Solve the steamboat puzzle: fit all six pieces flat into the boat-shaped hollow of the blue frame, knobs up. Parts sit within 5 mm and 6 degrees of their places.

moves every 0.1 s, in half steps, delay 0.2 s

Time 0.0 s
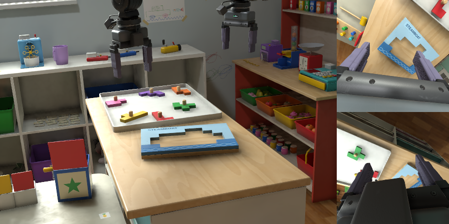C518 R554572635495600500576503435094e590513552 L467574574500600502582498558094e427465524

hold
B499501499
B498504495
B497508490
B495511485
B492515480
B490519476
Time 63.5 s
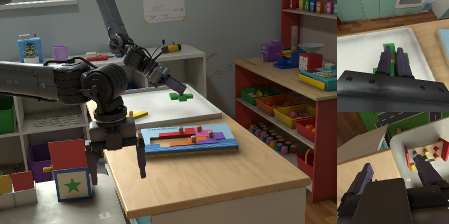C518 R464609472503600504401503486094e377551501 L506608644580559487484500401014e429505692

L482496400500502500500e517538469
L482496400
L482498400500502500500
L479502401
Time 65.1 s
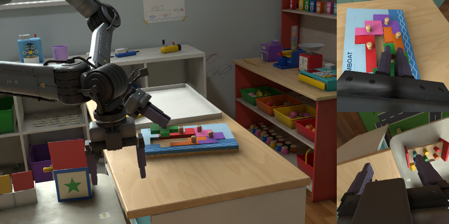C518 R464609472503600504401503486094e377550501 L491610564579559484480500402014e438542649

hold
hold
L500510502
L500520500500502500500
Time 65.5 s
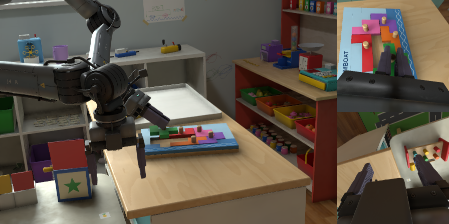C518 R464609472503600504401503486094e377550501 L490610561579559484480500402014e438542648

L500524500
L502522500
L500516500
L500512500
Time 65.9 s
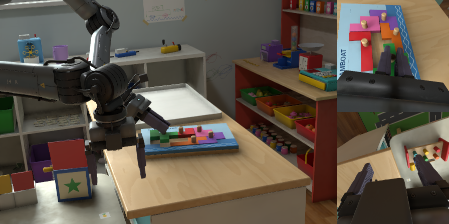C518 R464609472503600504401503486094e377550501 L490614562579559483479500402014e437543647

L498508500
L500506500
L500506500
L500506500
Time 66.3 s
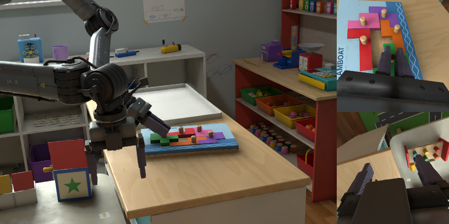C518 R464609472503600504401503486094e377550501 L490617561579559483479500402014e436544646

L500504500
hold
hold
L500504502
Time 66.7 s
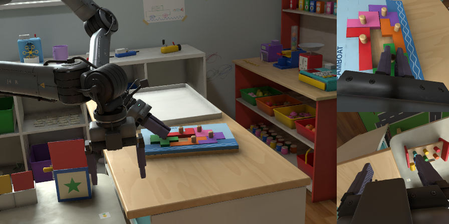C518 R464609472503600504401503486094e377550501 L490618561579559483479500402014e436545646

L498506502
L498508502
L497506503500500500510
L497502503500500500507
hold
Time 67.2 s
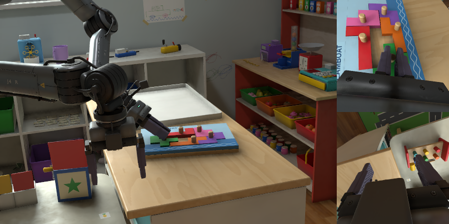C518 R464609472503600504401503486094e377550501 L490619561579559483479500402014e436545645

hold
L500500500
L502500498
hold
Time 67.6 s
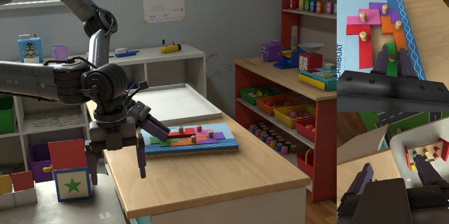C518 R464609472503600504401503486094e377550501 L489619562579559483479500402024e435545646

hold
hold
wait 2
L500482500
L500464500
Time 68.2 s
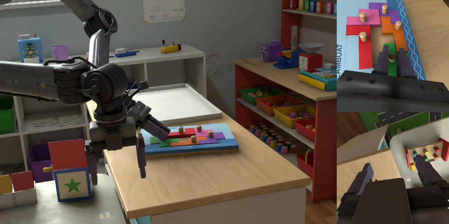C518 R464609472503600504401503486094e377550501 L490619562579559483479500402021e435545646

L500458502
L496462507500502500515
L491470523500508500500
L483478537500516502500
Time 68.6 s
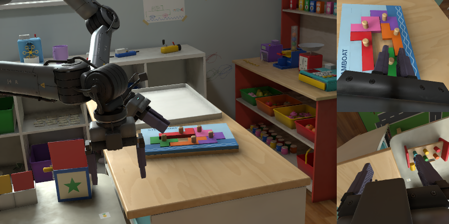C518 R464609472503600504401503486094e377550501 L490612562579559483479500402021e437543648

L474484560502524502500
L469490575502530502500
L465494582501534504500
L463494584501534504500
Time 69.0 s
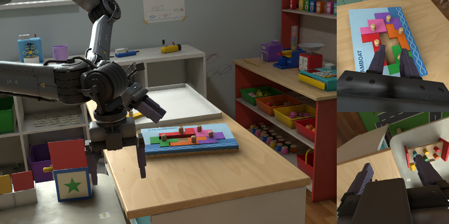C518 R464609472503600504401503486094e377550501 L486608570576559474468500405033e438535661

L463496584503534505500
L463500584503536505500
L464502586501536504500
L464502586502534502500
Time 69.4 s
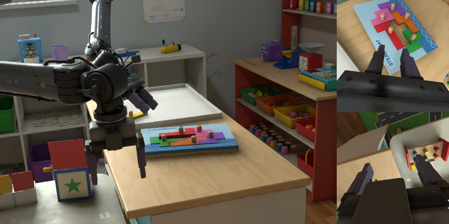C518 R464609472503600504401503486094e377550501 L477606591564563455442500418036e434518681

L462504586503534503500
L463506584503536503500
L463510584503536503500
L462512586503534503500
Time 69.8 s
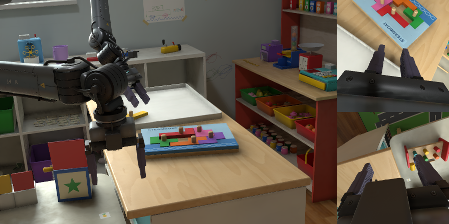C518 R464609472503600504401503486094e377550501 L470607608550565443425500434036e429501693

L463514584503534503500
L465516580503532503500
L470516569503528503500
L476512554504522501500
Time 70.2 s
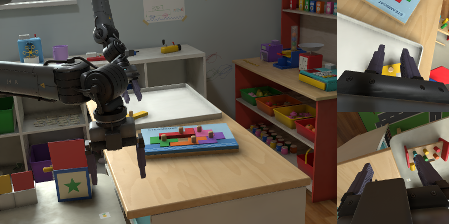C518 R464609472503600504401503486094e377550501 L460610629530568433409500459036e426491697

L484508535502516500500
L491506521500510500500
L496504509
hold
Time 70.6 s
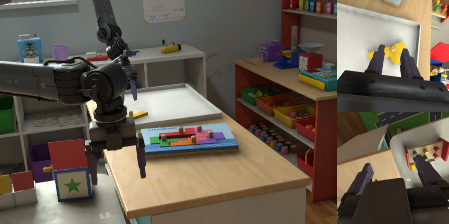C518 R464609472503600504401503486094e377550501 L456612639520569430404500473036e424489698

hold
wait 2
L504516484500500500488
L507532469
L506536462
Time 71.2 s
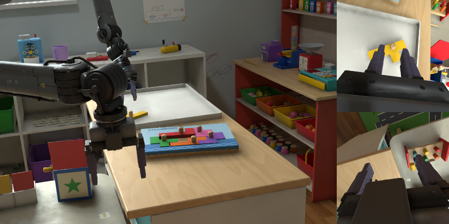C518 R464609472503600504401503486094e377550501 L455612640519569430403500474036e425489698

L507532469
L507524479
L505516485
L502510490
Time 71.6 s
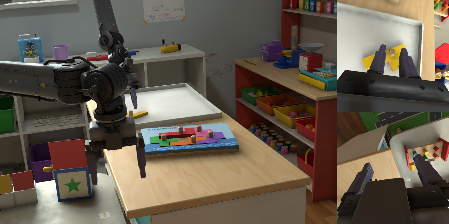C518 R464609472503600504401503486094e377550501 L457619633519569430403500474024e427497695

L501506496
L500504498
hold
L500500500
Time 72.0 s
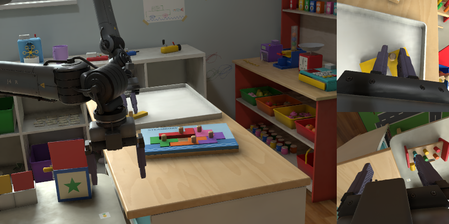C518 R464609472503600504401503486094e377550501 L457622631519569430403500474024e427500694

L500498500500500500476
hold
L500500500
hold
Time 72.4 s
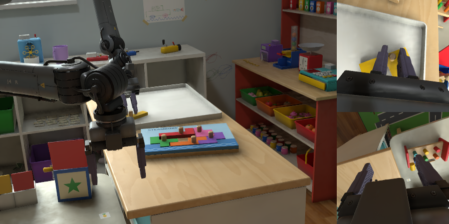C518 R464609472503600504401503486094e377550501 L457622631519569430403500474024e427500694

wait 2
L500498500
L500490500
L500478500
L500464500
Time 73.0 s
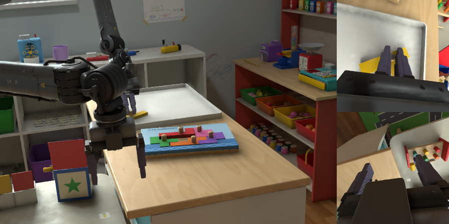C518 R464609472503600504401503486094e377550501 L457622631519569430403500474014e427500694

L500454502
L502456500
L502466500500500500500
L500482498
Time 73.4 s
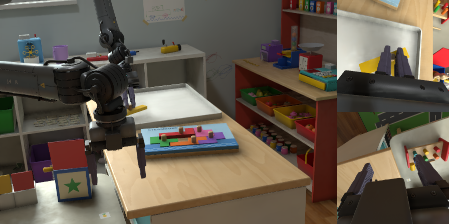C518 R464609472503600504401503486094e377550501 L457615631519569430403500474014e426494696

hold
hold
hold
L502498498500496500500
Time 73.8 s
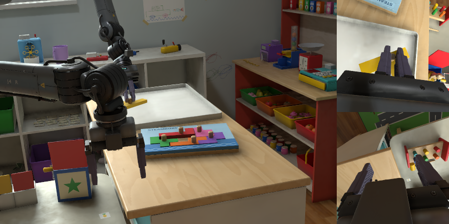C518 R464609472503600504401503486094e377550501 L458610631519569431403500474014e425490698

L506498493500490500500
L512498484500482500500
L515496477500476500500
L523494470500468500500
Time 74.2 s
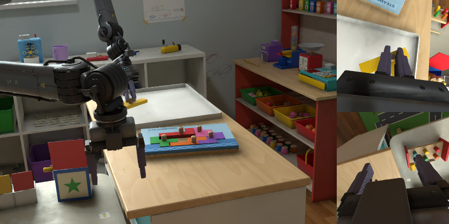C518 R464609472503600504401503486094e377550501 L459610630523569432405500469014e425490698

L525494469500464500500
L525496469500462500500
L525496469500462500500
L526494467500462500500
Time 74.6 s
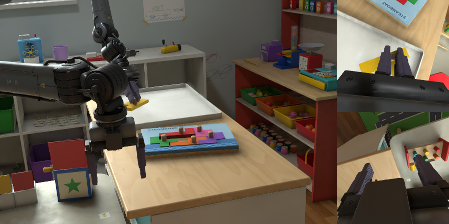C518 R464609472503600504401503486094e377550501 L464609623538569439415500447014e426492697

L528494467500462500500
L528496467500464500500e517534481
L525498469500464500500e519536478
L525496469500462498500
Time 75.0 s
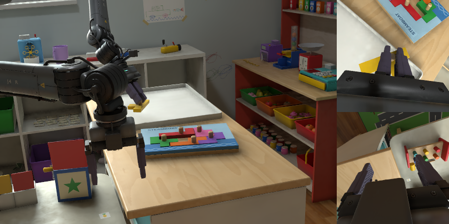C518 R464609472503600504401503486094e377550501 L469608616554570453434500424014e427498695

L524498468500462500500
L524498468500462500500
L525498469500462500500
L525498469500462500500
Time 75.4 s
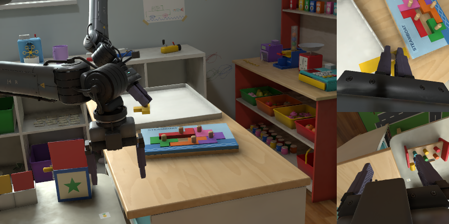C518 R464609472503600504401503486094e377550501 L474607610564569467455499411014e431507690

L525500469502462498500
L525500469502464498500
L524500468500464500500
L523500470500462500500
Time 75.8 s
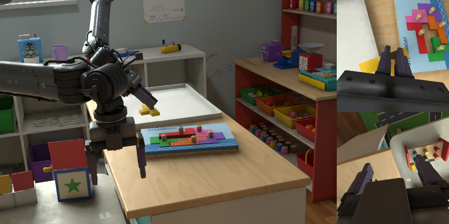C518 R464609472503600504401503486094e377550501 L480607602571569490486500401014e435518681

L523500470500462500500
L524500468500462500500
L525500469500462500500
L524502468500464500500
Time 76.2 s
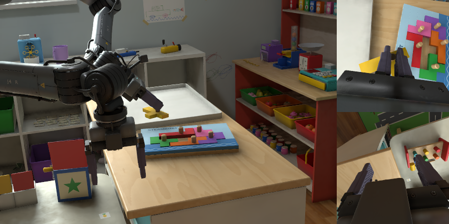C518 R464609472503600504401503486094e377550501 L486607595571569510515500401014e438529669

L524502468500464500500
L522502468500462500500
L522502468500462500500
L524504468500464500500
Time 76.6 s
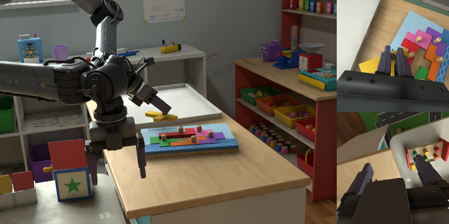C518 R464609472503600504401503486094e377550501 L491608589565569530542500409014e441537653

L524504468500464500500
L522502468500462500500
L522504468500462500500
L522506468500464500500
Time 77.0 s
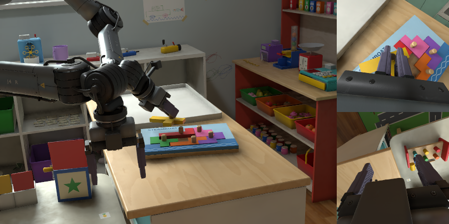C518 R464609472503600504401503486094e377550501 L495609582556569546563500423014e441543636

L519504469500466500500
L516504475500472500500
L513502480500478498500
L509502488500484498500
